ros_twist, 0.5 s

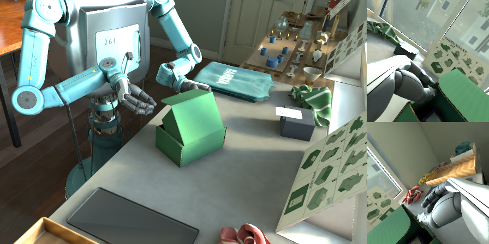R 471 -129 167, 85 45 -28, 47 -88 1, 12, tips 15 33 124, 21 61 125, 4 59 125. L 538 75 123, 83 -50 -24, -51 -86 0, 0, tips 15 -38 124, 21 -54 126, 5 -53 125. Base. Camera 1118 -706 688, -55 63 -55, 72 69 8

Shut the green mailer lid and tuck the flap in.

right_twist: {linear: {x: -0.009, y: 0.153, z: 0.100}, angular: {x: -0.31, y: 0.35, z: 0.81}}
right_gripper: {position: 0.000}
right_thumb: {thumb_x: 0.000, thumb_y: 0.009, thumb_z: 0.000}
right_index: {index_x: 0.000, index_y: -0.014, index_z: 0.000}
right_middle: {middle_x: 0.000, middle_y: -0.013, middle_z: 0.000}
left_twist: {linear: {x: 0.001, y: -0.001, z: 0.000}, angular: {x: 0.00, y: 0.00, z: 0.00}}
left_gripper: {position: 0.000}
left_thumb: {thumb_x: 0.000, thumb_y: 0.000, thumb_z: 0.000}
left_index: {index_x: 0.000, index_y: 0.000, index_z: 0.000}
left_middle: {middle_x: 0.000, middle_y: 0.000, middle_z: 0.000}
cmd_vel: {linear: {x: 0.000, y: 0.000}, angular: {z: 0.000}}
